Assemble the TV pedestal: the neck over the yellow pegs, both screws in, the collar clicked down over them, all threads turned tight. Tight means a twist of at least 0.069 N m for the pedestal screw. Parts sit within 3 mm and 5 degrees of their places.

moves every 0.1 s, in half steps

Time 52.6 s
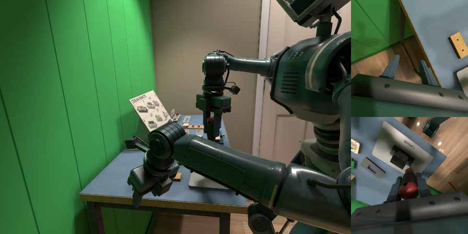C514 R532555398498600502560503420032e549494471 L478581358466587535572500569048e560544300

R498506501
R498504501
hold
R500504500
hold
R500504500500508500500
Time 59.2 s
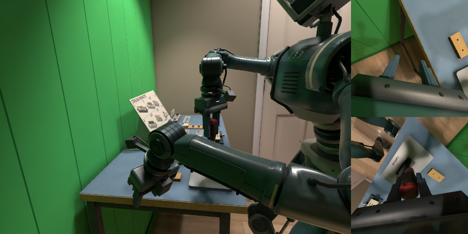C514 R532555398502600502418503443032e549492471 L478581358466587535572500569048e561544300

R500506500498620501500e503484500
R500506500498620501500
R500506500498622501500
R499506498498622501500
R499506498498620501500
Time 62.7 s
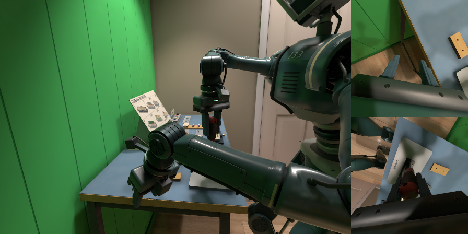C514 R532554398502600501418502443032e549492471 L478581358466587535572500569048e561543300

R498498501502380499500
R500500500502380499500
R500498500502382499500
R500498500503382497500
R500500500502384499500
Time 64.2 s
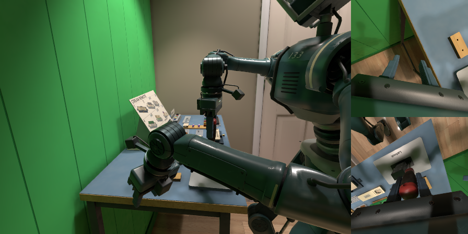C514 R532555398501600503452503413032e549494470 L478581358466587535572500569048e560544300

R500506500498622501500
R500506500498620501500
R500506500498620501500
R500506500498622501500
R500506500498622501500e503486503
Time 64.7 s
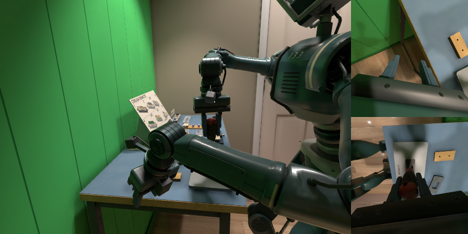C514 R532555398503600501400503506032e549492471 L478581358466587535572500569048e560544300

R500506500498622501500
R500506500497620503500
R499506498497622503500
R499506498498620501500
R499506498498620501500e506474495
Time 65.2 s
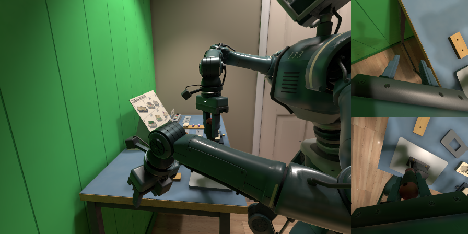C514 R532555398502600498462502592032e550487472 L478581358466587535572500569048e561544300

R499506498497622503500
R499506498498622504500
R497506497498622504500
R496506498497620503500
R494506500497620503500
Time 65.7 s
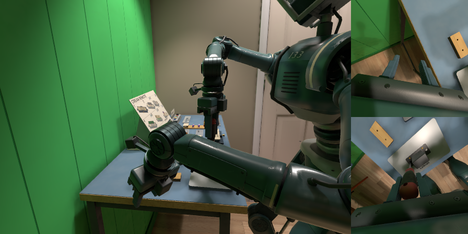C514 R533556398500600498567501574032e552480470 L478581358466587535572500569048e561544300

R496506498498614504500
R497506500498570504500
R497506500498528504500
hold
hold
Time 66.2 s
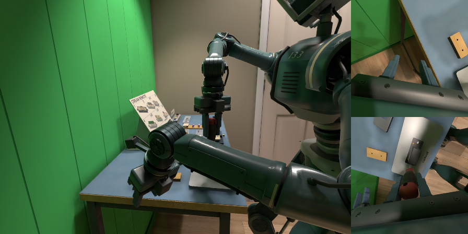C514 R533556398499600499592501540032e554477468 L478581358466587535572500569048e561544300

R496500498500482503500
R496494498500456503500
R497492500498424501500
R497494500498398501500
R503498500502386499500
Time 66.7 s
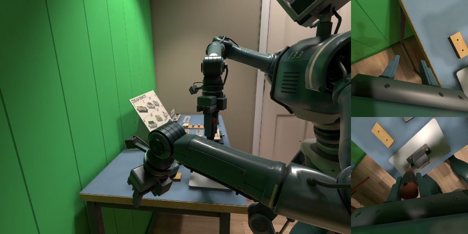C514 R532555398499600498549503587032e552480470 L478581358466587535572500569048e561544300

R502498499502380499500
R500500500502380499500
R501500502502380499500
R503500500502380499500
R502500499502384499500
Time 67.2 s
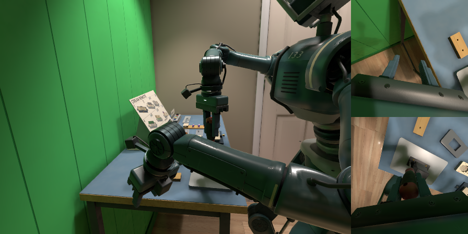C514 R532554398502600498443503582032e550487472 L478581358466587535572500569048e561543300

R500498500502382499500
R500498500502380499500
R501500502500380500500e497510497
R501500502502382499500
R500498500502380499500
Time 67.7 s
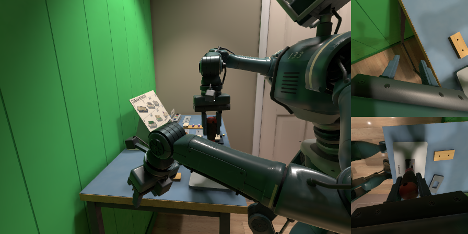C514 R532554398503600501401503484032e550491471 L478581358466587535572500569048e560544300

R500498500502380499500
R500500500502382499500
R500500500502382499500
R500498500502382499500
R500498500502380499500
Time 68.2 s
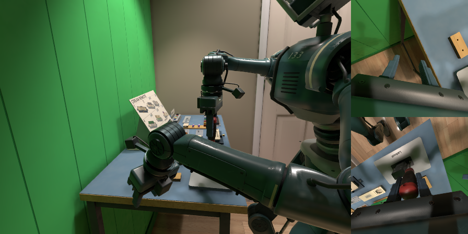C514 R532554398500600502472502404032e549494471 L478581358466587535572500569048e560544300

R500500500502382499500
R500500500503386497500
R500502500502400499500
R499504498502422499500
R500508500502456499500
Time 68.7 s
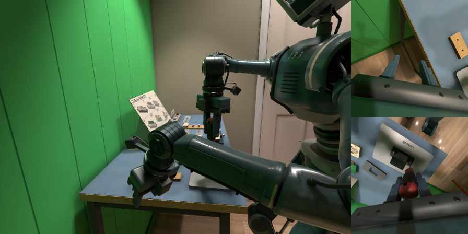C514 R532555398498600502557503418032e549497471 L478581358466587535572500569048e560544300

R500508500500494500500
R500506503498548501500
R498504501498594501500e502488499
R500506500498614501500
R500506500500620503500
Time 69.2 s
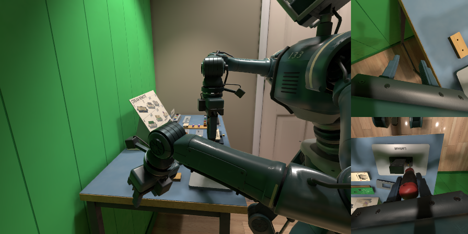C514 R532555398500600503494503400032e549495471 L478581358466587535572500569048e561544300

R500506500498620501500
R500506500498622501500
R500506500498620501500
R500506500498622501500
R500506500498624501500
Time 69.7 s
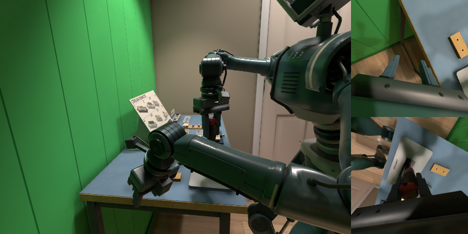C514 R532555398502600502408503462032e549494471 L478581358466587535572500569048e561544300

R500506500498622501500
R500506500498622501500
R500506500497620503500
R500506500497620503500
R499506498498622501500e504482502
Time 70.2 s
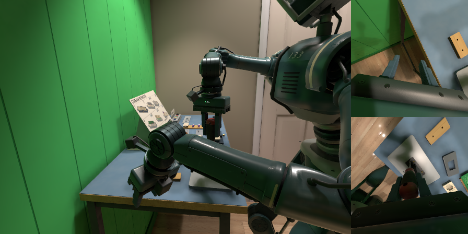C514 R532555398502600499425503567032e550491472 L478581358466587535572500569048e561544300

R499506498498622501500
R499506498497622503500
R499506498497620503500
R497506497497620503500
R497506497497622503500
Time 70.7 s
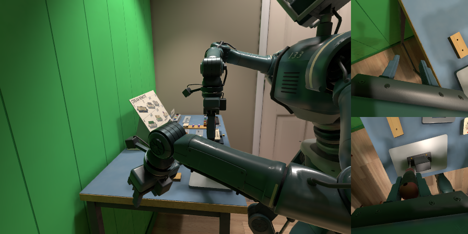C514 R533556398500600498528502596032e551485471 L478581358466587535572500569048e561544300

R497506497498620504500
R496506498498620504500
R497506500497612503500e508474491
R496506501497572503500
hold
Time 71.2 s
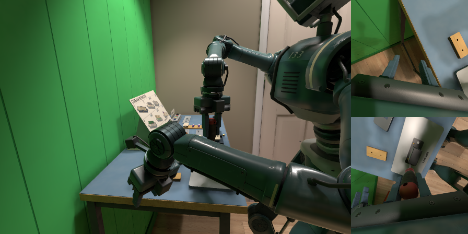C514 R533556398499600499591501541032e553479469 L478581358466587535572500569048e561543300

R496506498500506503500
hold
R497506500
R497506500498498504500
R497500500500482503500
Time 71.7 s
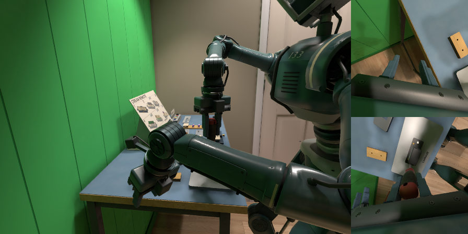C514 R533556398499600499591501542032e553479469 L478581358466587535572500569048e561543300

R497494500500458503500
R497492500498426501500
R499492498500398500500
R502498499503384500500
R502500499502382499500
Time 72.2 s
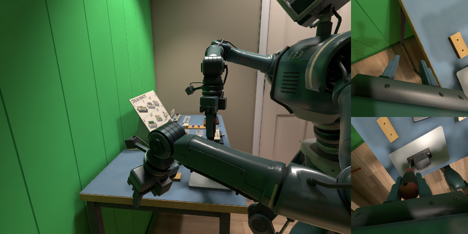C514 R532555398499600498528502596032e551483471 L478581358466587535572500569048e561543300

R503500500502380499500
R501498502500382500500
R501498502502382499500
R500500500502380499500
R502500499502380499500
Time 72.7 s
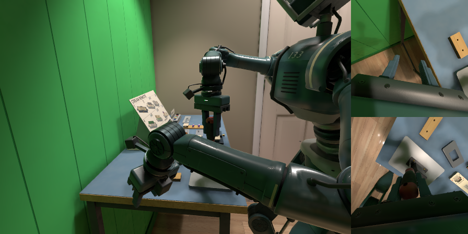C514 R532554398502600498426503568032e550489472 L478581358466587535572500569048e561543300

R502498499502382499500
R500498500502380499500
R500500500502380499500
R501500502502380499500
R500498500502382499500
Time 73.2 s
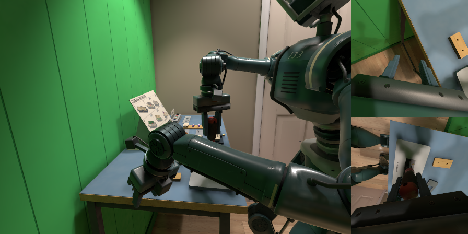C514 R532554398502600501407502462032e549494471 L478581358466587535572500569048e561543300

R500498500502380499500
R500500500502382499500
R498500501502382499500
R498498501502384499500e500500500
R500498500502382499500
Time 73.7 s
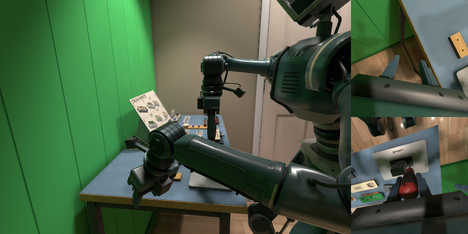C514 R532554398500600502493502400032e549496471 L478581358466587535572500569048e561543300

R500500500502384499500
R500502500502400499500
R500504500502422499500
R502508499502454499500
R500508500500492500500
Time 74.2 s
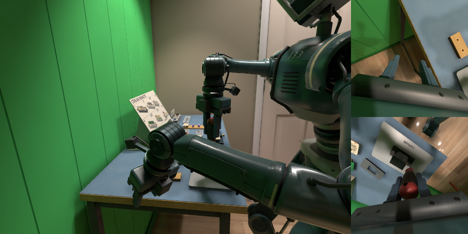C514 R532555398498600502559503419032e549497471 L478581358466587535572500569048e561543300

R500506500500548500500
R498504501498596501500
R500504500500616503500
R500504500498620501500
R501504502498620501500
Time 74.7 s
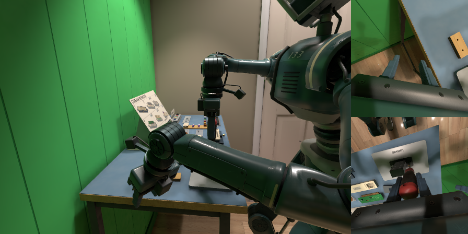C514 R532555398500600503471503404032e549497471 L478581358466587535572500569048e561543300

R501504502498620501500
R500504500498620501500
R500506500498622501500e503486503
R500506500498620501500
R500506500498622501500
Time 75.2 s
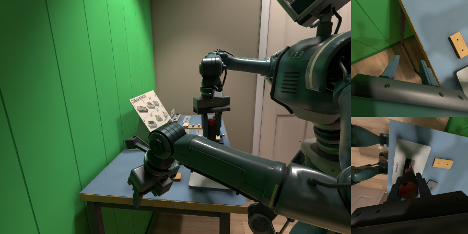C514 R532555398502600501401502483032e549494471 L478581358466587535572500569048e561544300

R500506500498622501500
R500506500498622501500
R500506500498620501500
R499506498498618501500
R499506498498620501500
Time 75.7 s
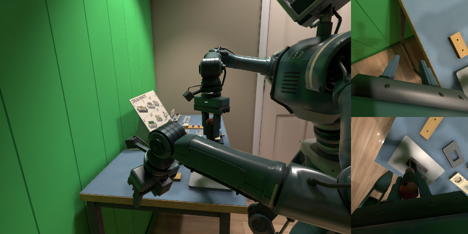C514 R532556398502600499442502582032e550491472 L478581358466587535572500569048e561544300

R499506498497622503500
R499506498497622503500
R499506498497620503500
R499506498498620504500
R499506498498622504500
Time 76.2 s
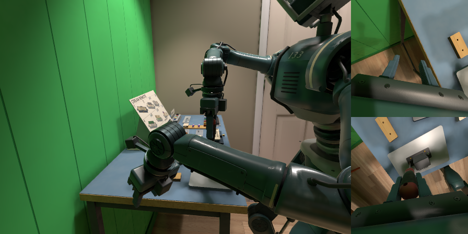C514 R533556398499600498549502587032e551486472 L478581358466587535572500569048e561544300

R496506498497620503500e507474489
R496506498497612503500
R497506500498572504500
hold
hold
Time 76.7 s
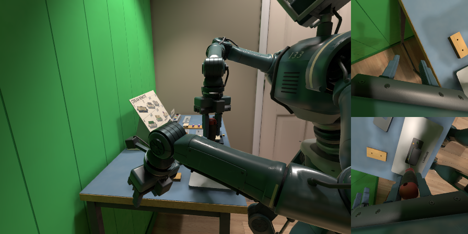C514 R533556398499600499592502540032e552481470 L478581358466587535572500569048e561544300

hold
R496500498500482503500
R497494500500458503500
R499492498500424500500
R499494498500398500500
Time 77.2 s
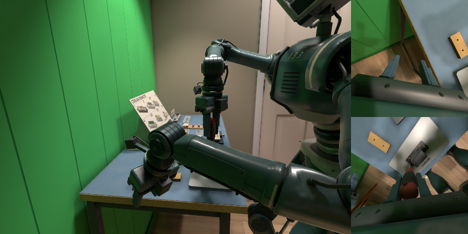C514 R532555398499600498566502575032e552483471 L478581358466587535572500569048e560544300

R502498499500386500500
R500498500502382499500
R502498499502380499500
R502500499502380499500
R501500502502382499500
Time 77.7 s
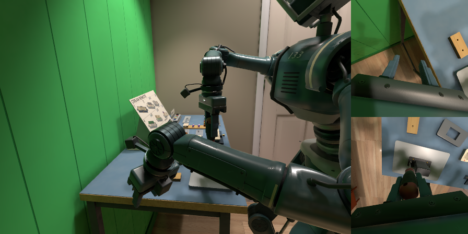C514 R532555398501600498463503593032e550489472 L478581358466587535572500569048e560544300

R501498502502382499500
R501500502502380499500
R500500500502380499500
R500498500502382499500
R500498500502380499500
